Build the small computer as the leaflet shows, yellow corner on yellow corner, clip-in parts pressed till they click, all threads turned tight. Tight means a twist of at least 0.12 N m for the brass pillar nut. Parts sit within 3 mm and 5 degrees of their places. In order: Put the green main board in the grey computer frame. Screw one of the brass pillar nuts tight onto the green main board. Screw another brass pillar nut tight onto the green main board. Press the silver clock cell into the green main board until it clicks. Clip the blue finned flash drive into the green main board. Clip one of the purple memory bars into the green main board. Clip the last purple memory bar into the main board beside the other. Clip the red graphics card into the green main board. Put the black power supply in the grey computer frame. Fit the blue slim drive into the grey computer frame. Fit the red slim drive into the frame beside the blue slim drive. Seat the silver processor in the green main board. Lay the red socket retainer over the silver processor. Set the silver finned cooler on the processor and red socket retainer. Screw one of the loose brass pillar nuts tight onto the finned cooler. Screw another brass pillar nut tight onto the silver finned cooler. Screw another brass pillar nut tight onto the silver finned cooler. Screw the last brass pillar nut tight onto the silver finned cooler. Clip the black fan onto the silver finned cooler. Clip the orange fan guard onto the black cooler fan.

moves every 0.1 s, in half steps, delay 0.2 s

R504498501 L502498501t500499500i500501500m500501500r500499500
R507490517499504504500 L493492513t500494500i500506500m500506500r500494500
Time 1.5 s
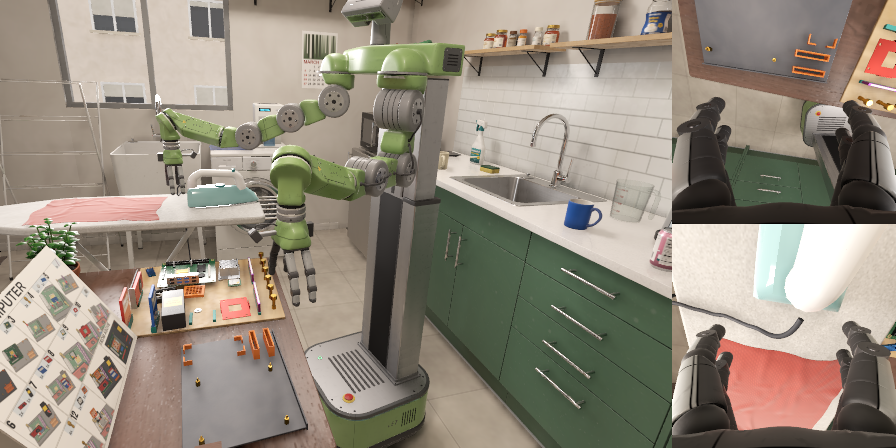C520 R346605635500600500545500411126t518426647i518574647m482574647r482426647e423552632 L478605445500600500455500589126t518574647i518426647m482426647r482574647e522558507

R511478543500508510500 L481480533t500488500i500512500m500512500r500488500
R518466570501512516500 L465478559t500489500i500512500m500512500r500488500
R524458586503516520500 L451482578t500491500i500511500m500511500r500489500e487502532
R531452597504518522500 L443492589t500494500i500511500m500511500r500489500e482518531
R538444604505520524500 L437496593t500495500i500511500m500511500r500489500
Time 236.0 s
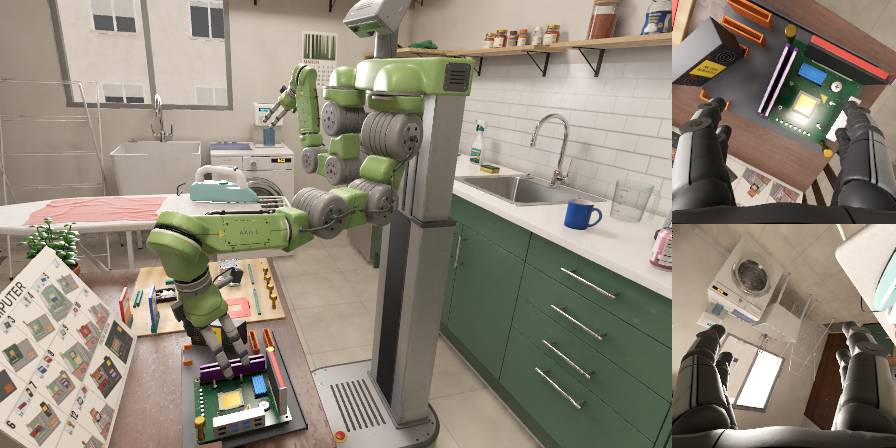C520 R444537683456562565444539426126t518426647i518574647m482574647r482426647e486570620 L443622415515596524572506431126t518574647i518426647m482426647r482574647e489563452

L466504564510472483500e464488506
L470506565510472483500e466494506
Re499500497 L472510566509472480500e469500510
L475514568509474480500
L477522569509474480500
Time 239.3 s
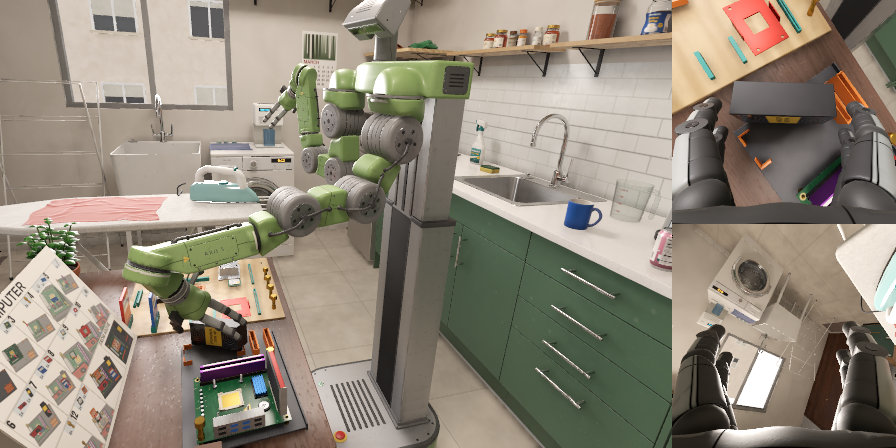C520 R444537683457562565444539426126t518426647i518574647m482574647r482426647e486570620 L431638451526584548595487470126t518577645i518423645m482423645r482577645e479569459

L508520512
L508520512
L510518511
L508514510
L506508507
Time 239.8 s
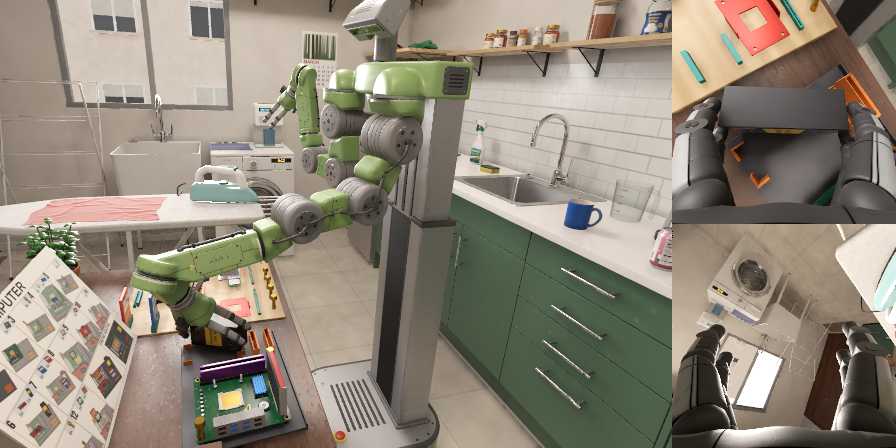C520 R444537683456562565444539426126t518426647i518574647m482574647r482426647e486570620 L432644454527584548594487470126t518577645i518423645m482423645r482577645e480573461

hold
L503500499i500503501
Lt501499501i500504502
Lt500496502m500506501r500494501
Li500504502m500508501r500492501
Lm500507501
Lt500496502i500506503m500503502r500499501
Lt500482505i500529508m500525506r500477506
Lt500465507i500553507m500549505r500452505
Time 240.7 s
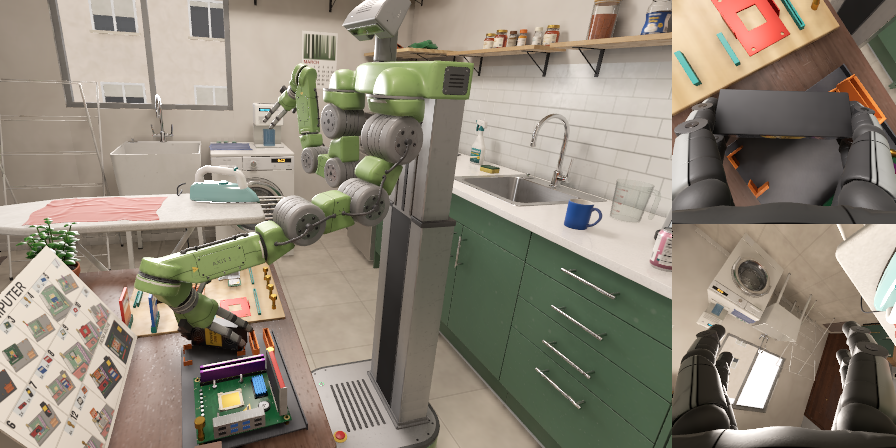C520 R444537683456562565444539426126t518426647i518574647m482574647r482426647e486570620 L433645455527584548594487470126t518576646i518422645m482427645r482572646e481574462

Lt500453505i500569501m500566498r500434498
Li500565501m500567498r500435498
Li500563501m500567497r500435497
Lm500565498
hold
L502500501
L502486501
L500468500499502502500
L494448495495506515500e517488510
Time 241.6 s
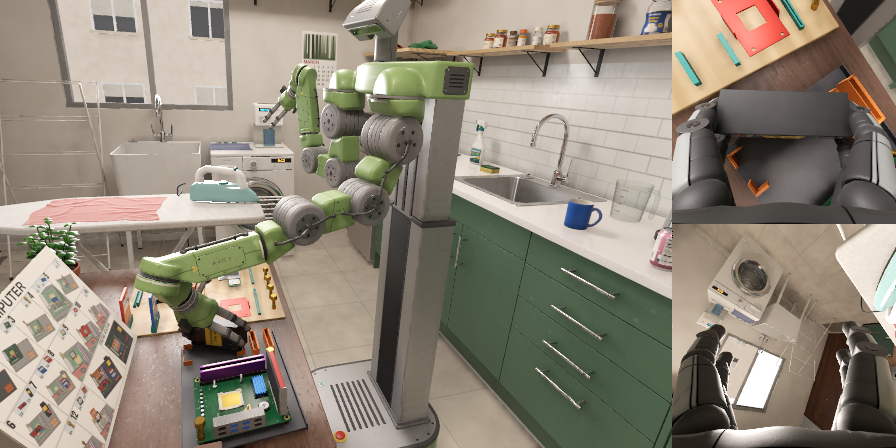C520 R444537683457562565444539426126t518426647i518574647m482574647r482426647e486570620 L433644455527583548594487470125t519570647i518429646m482430647r482569647e481574462

L485440489491514529500e532500517
L473450481482524549500e545522527
L463472476474532561500
L460488473465538565500
L458494472461540566500
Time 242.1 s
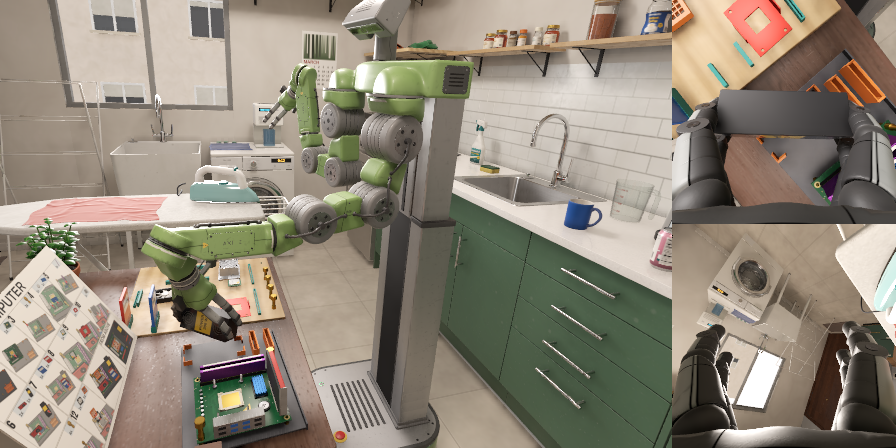C520 R444537683457562565444539426126t518426647i518574647m482574647r482426647e486570620 L428634451509592537590508458125t519570647i518429646m482430647r482569647e488574466

L460498473457540564500
L460500473452538561500
L460504473447538557500
L458510472443536555500
L457520474438534553500
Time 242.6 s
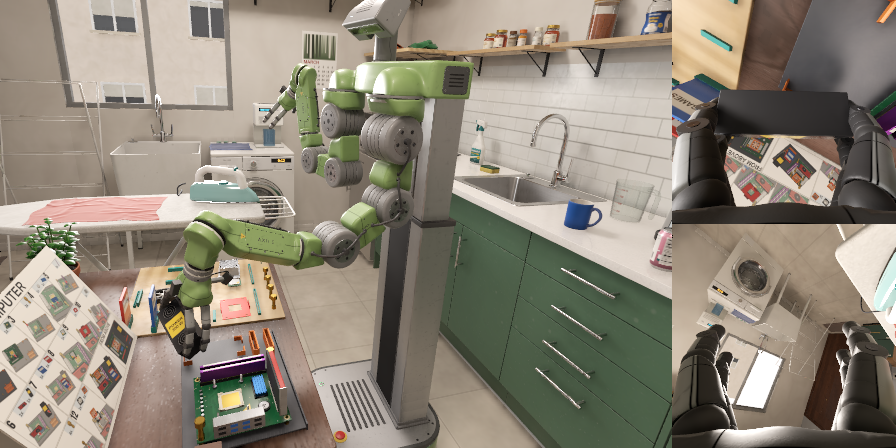C520 R444537683457562565444539426126t518426647i518574647m482574647r482426647e486570620 L415634443463593506558528423125t519570647i518429647m482430647r482569647e502593475

L461530475438530548500
L473538481453520535500
L486540487470510521500
L494526493486504511500
L499510497
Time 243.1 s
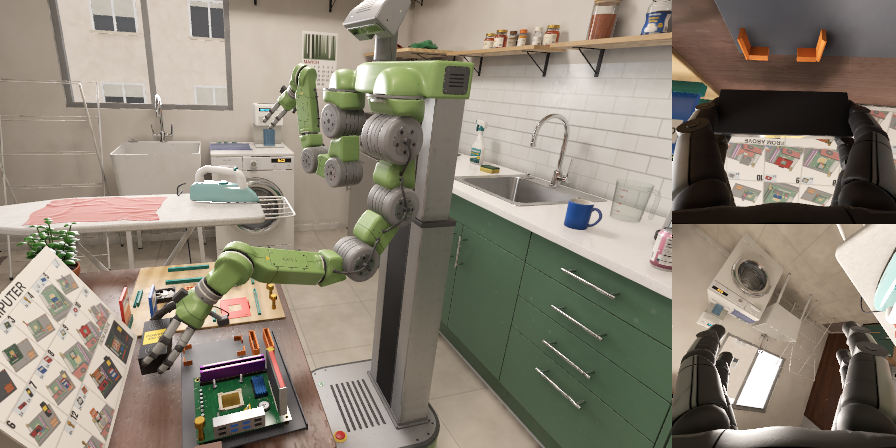C520 R444537683457562565444539426126t518426647i518574647m482574647r482426647e486570620 L405642437430569481528502404125t519570647i518429646m482430647r482569647e517607484

hold
hold
L502496501499500502500t499459504i501562501m501566497
hold
L502498501
L503502499
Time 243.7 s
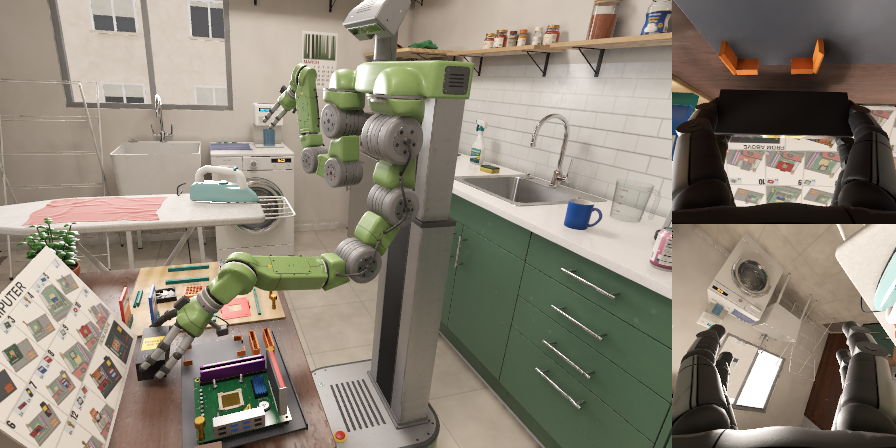C520 R444537683456562565444539426126t518426647i518574647m482574647r482426647e486570620 L404644436428566480527500404125t519570647i518429646m482430647r482569647e518608484

L503504499
L502506501
L502506501
L502506501
L503506499499500502500
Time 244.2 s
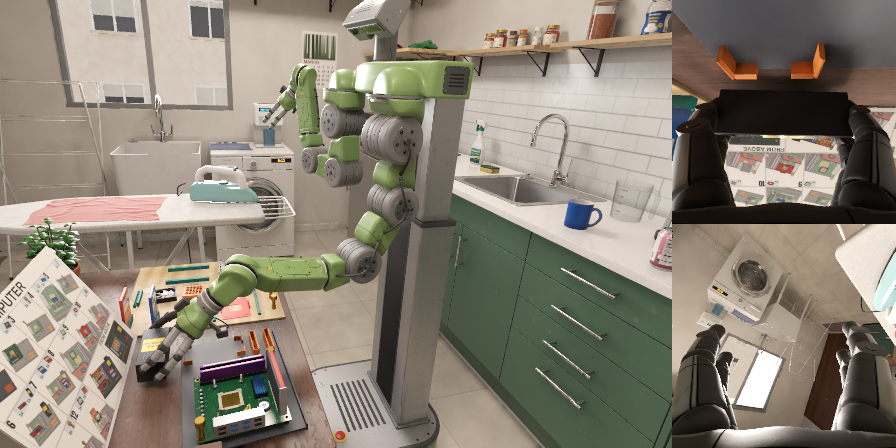C520 R444537683456562565444539426126t518426647i518574647m482574647r482426647e486570620 L404646436428566480527500404125t519570647i518429646m482430647r482569647e518608484

L503506499
L503506499
L502502501
L504502502
L504502502
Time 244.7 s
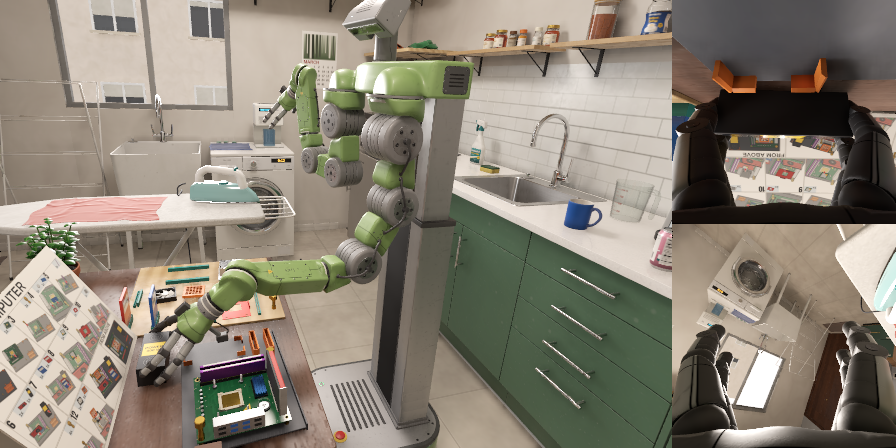C520 R444537683456562565444539426126t518426647i518574647m482574647r482426647e486570620 L404648436428566479527500404125t519570647i518429646m482430647r482569647e518609484

L503502499
L503502499
hold
Li501561501m501567497r501435497
hold
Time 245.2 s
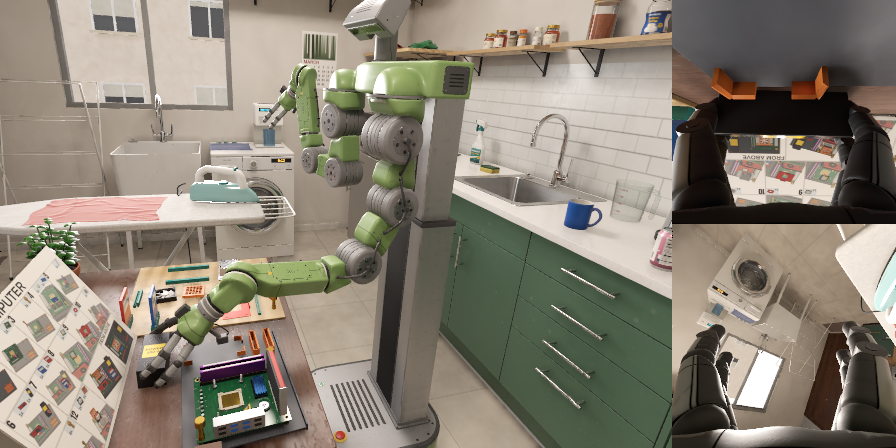C520 R444537683456562565444539426126t518426647i518574647m482574647r482426647e486570620 L404649436427566480527500404125t519570647i518429646m482430647r482569647e518609484

hold
L503496499500500500500
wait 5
L503496499500500500500
hold
L502498501t499472505i501543506m501548504r501453503
L502500501t500492502i500512504m500514504r500487503
L502502501499500502500t500501500i500500501m500499500r500501500
Li500499501m500499500
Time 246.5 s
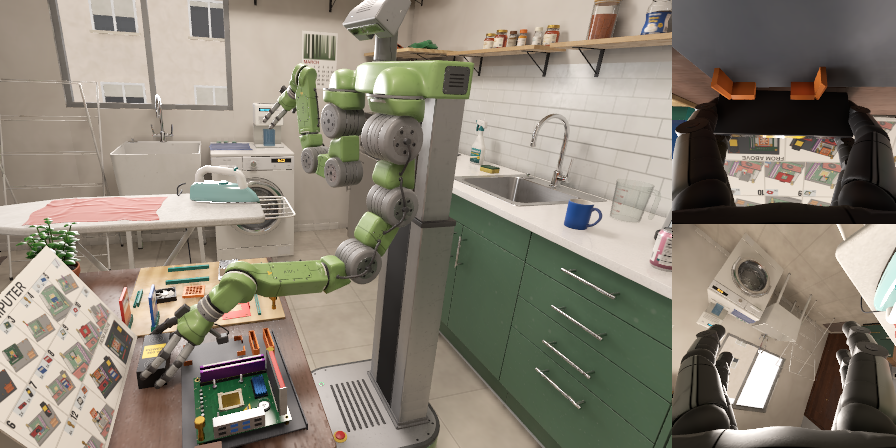C520 R444537683456562565444539426126t518426647i518574647m482574647r482426647e486570620 L404649436428566480527500404126t518571647i518428646m482429647r482569647e518609484

Lt500500501m500499500r500501501
Lm500500501
Lr500499501
Li500506502r500498501
Lt500497502i500506503m500502501r500497501
Lt500496502i500507503
L503498499i500507503r500496501
L503488499t500494502i500508503m500503501
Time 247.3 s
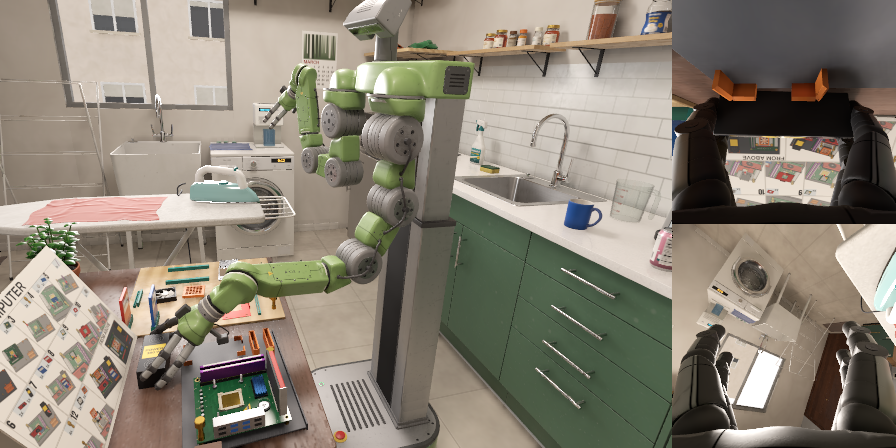C520 R444537683456562565444539426126t518426647i518574647m482574647r482426647e486570620 L404649436428566480527500404126t519575646i518423645m482426647r482573647e518609484

L504474500i500508503
L506454501i500509503r500497502
L508444502r500497502
L508442502t500496501m500499499r500500501
L506450501r500501499
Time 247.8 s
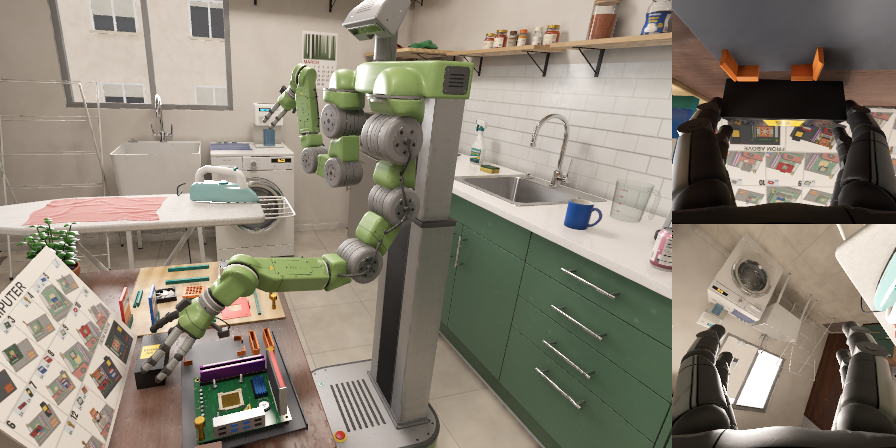C520 R444537683457562565444539426126t518426647i518574647m482574647r482426647e486570620 L405644437428566480527500404126t519572647i518427647m482428647r482570648e519608485

L504474500t499500500i500501501m500498500r500502499
Lt500504499i500496499m500499500r500503498
Lt500505499i500494498m500499500
Lr500502499
L503496499505496498500t500497500i500500499m500503500r500498500
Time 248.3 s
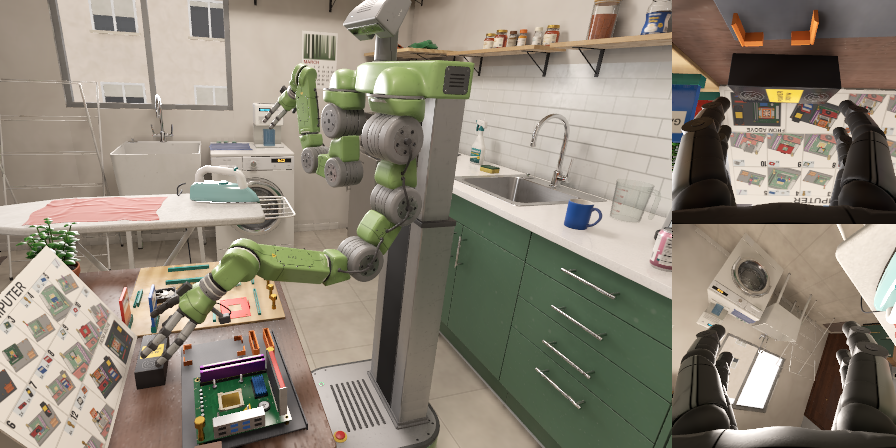C520 R444537683457562565444539426126t518426647i518574647m482574647r482426647e486570620 L406636437428566480527500404125t518571647i518430648m482426647r482572648e519607485

L498488499524480491500t500490500i500508500m500509500r500492500
L495482497543462483500t500489500i500511500m500511500r500489500
L493484497552450478500t500490499i500511499m500511499r500490499
L493488497551446475500t500493499i500510499m500510499r500490499
L493492497548444474500t500495499i500510499m500511499r500490499
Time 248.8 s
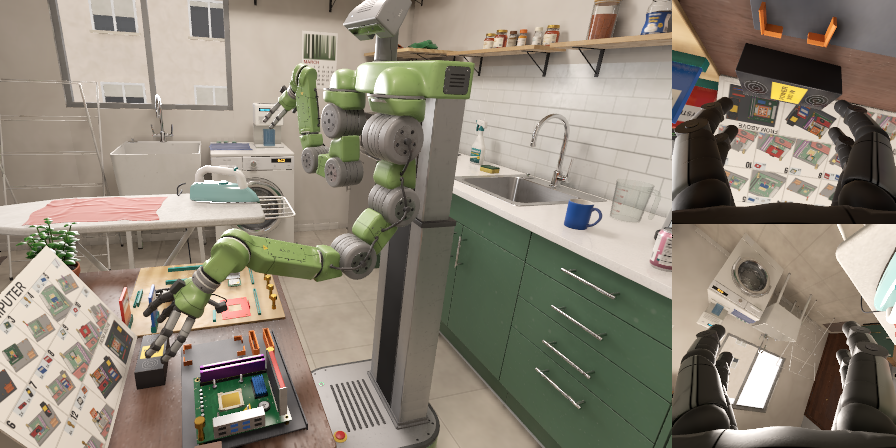C520 R444537683456562565444539426126t518426647i518574647m482574647r482426647e486570620 L405634437439577482549520415108t518562647i518438647m482438647r482562647e511603481

L493494497545440474500t500495500i500512500m500512500r500488500
L493496497541438473500t500494500i500513500m500513500r500488500
L493496497538436471500t500493500i500512500m500512500r500488500
L491496496532434469500t500492500i500505500m500505500r500495500
L491498496528432469500t500492500i500504500m500504500r500495500
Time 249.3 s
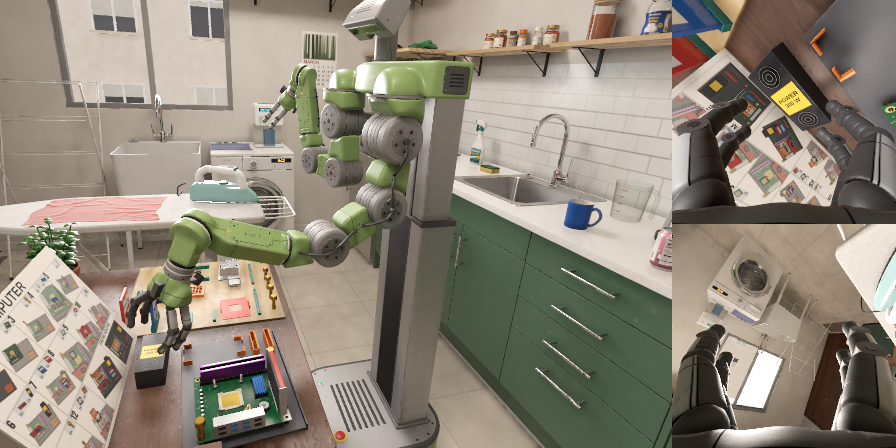C520 R444537683456562565444539426126t518426647i518574647m482574647r482426647e486570620 L403633436467594491589528464081t518552647i518455646m482455646r482545646e493590473

L492498498523430469500t500491500
L495502497519434469500t500499500i500508500m500509500r500492500
L496512498512450475500t500486498i500526495m500526495r500474495
L498520499507468485500t500499500i500502500m500502500r500498500
L500516500503484495500t500498500i500494501m500493501r500507501
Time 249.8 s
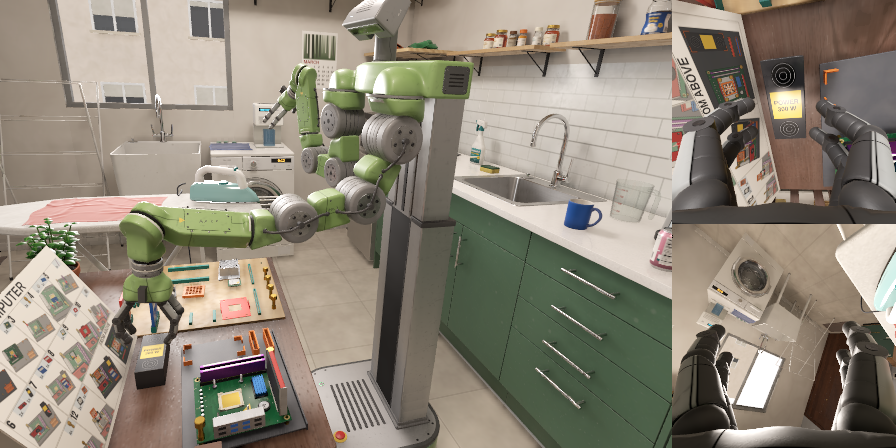C520 R444537683456562565444539426126t518426647i518574647m482574647r482426647e486570620 L402634436497600499598503522060t518542646i518466646m482467646r482534646e475572467

L503504499i500486502r500514502
hold
hold
L503518499500502500500e496494498
L504536500
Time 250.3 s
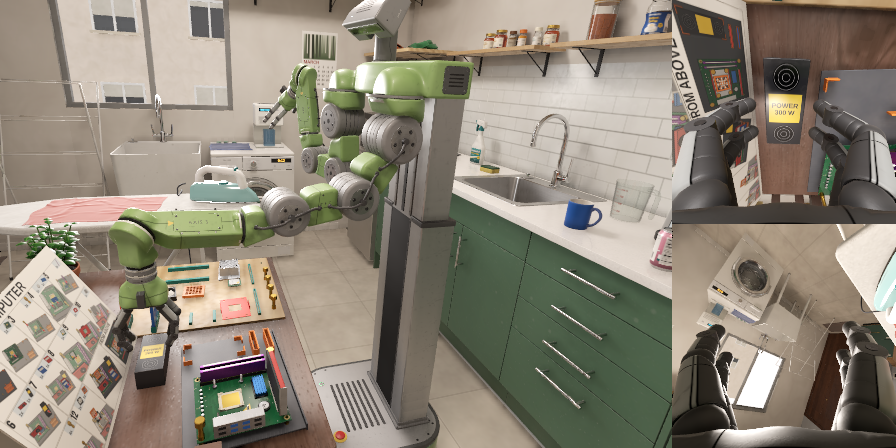C520 R444537683456562565444539426126t518426647i518574647m482574647r482426647e486570620 L402637436500600500596501529064t518540646i518460646m482460647r482540647e473571466

L504540500
L503536499
L503528499
L504520500
L502508501
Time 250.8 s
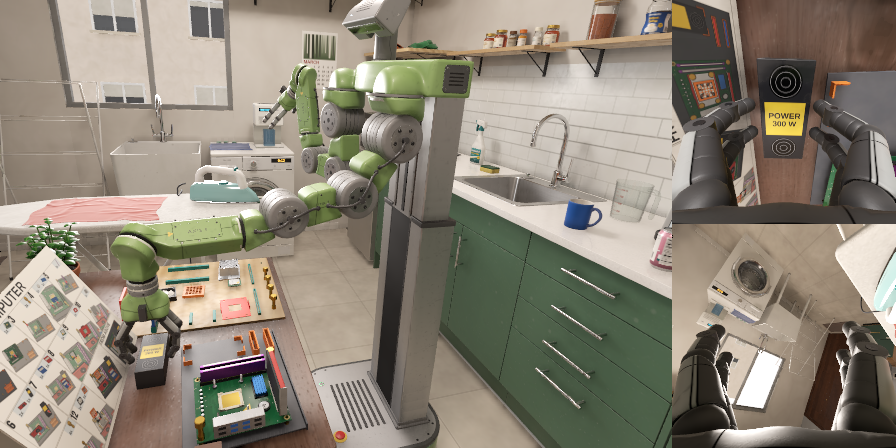C520 R444537683456562565444539426126t518426647i518574647m482574647r482426647e486570620 L402646436500600500596500528064t518540646i518460646m482460647r482540647e472572466

hold
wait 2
Lt500494500i500506500m500506500r500494500
Lt500490500i500511500m500510500r500489500
Lt500491499i500514498m500514498r500486498
Lt500501500i500501500m500501500r500499500
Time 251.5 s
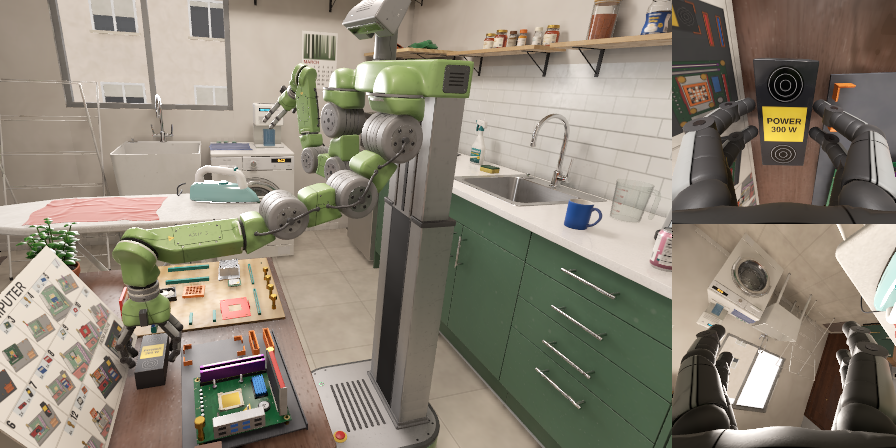C520 R444537683456562565444539426126t518426647i518574647m482574647r482426647e486570620 L402647436500600500596500528059t518537646i518462647m482462647r482538647e472572466

Lt500489498i500516497m500516497r500484497
Lt500474492i500535488m500535488r500465488
Lt500462485i500550476m500551475r500449475
Li500550475
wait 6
L501478498
L504458500500496500500
L517438506500476500500
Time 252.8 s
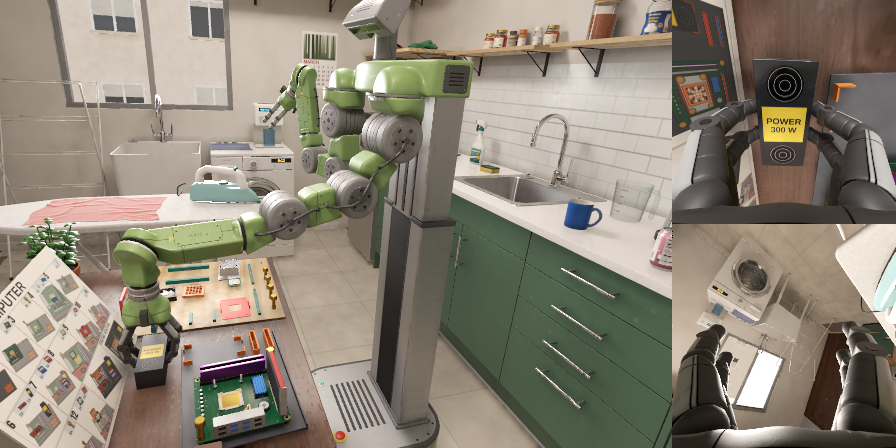C520 R444537683457562565444539426126t518426647i518574647m482574647r482426647e486570620 L402646436500600500596500528049t518532646i518467646m482467646r482532646e473572466

L535430514500452500500
L549436518500430500500
L558450522501416498500
L562470524503410499500
L561480521501410498500
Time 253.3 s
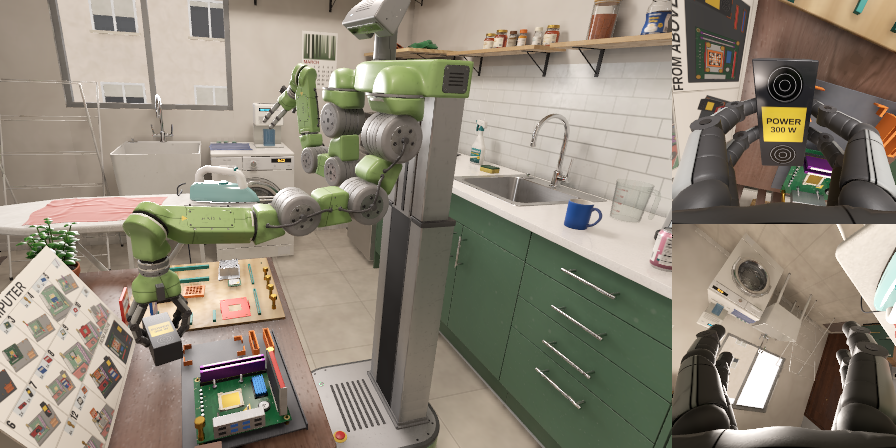C520 R444537683457562565444539426126t518426647i518574647m482574647r482426647e487570620 L411632439499600499574501568049t518532646i518467646m482467646r482532646e482571470

L562490522501408498500
L562494522501408498500e552504522
L563498525501408498500
L560502523501412498500
L547518517503432499500
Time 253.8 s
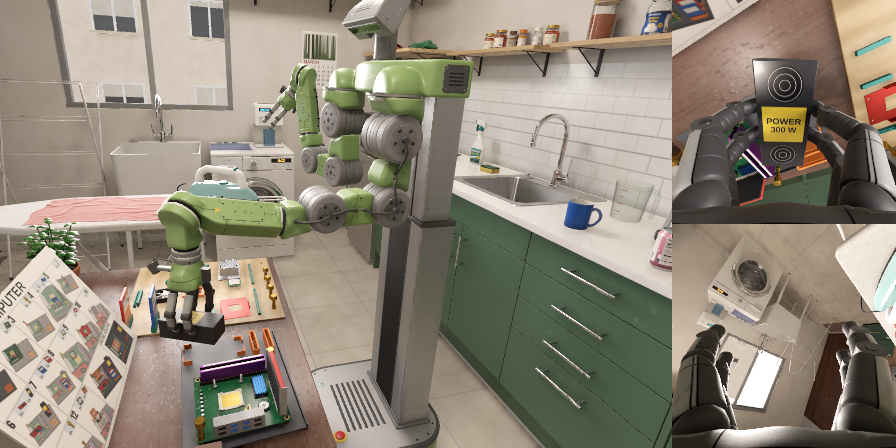C520 R444537683457562565444539426126t518426647i518574647m482574647r482426647e486570620 L424630444500600499510501600049t518532646i518467646m482467646r482532646e494571475

L531532510503456499500
L516526503501478498500
hold
hold
hold
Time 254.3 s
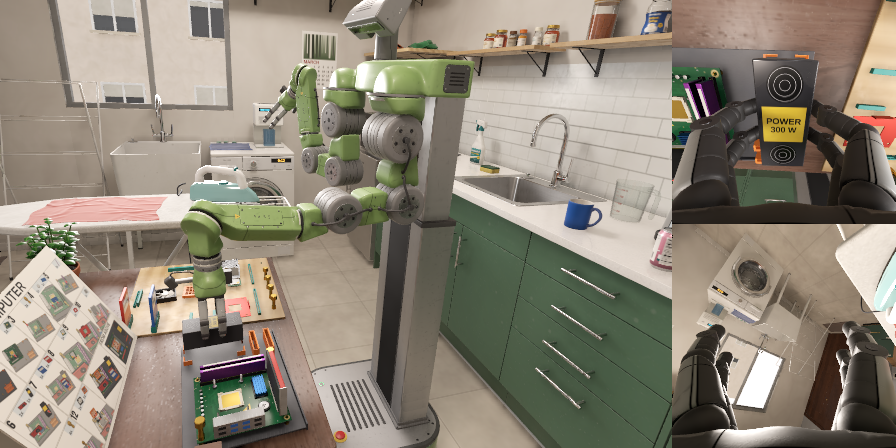C520 R444537683457562565444539426126t518426647i518574647m482574647r482426647e486570620 L433635447500600500466500594049t518532646i518467646m482467646r482532646e503573479

hold
hold
L502496501
L502498501
hold
hold
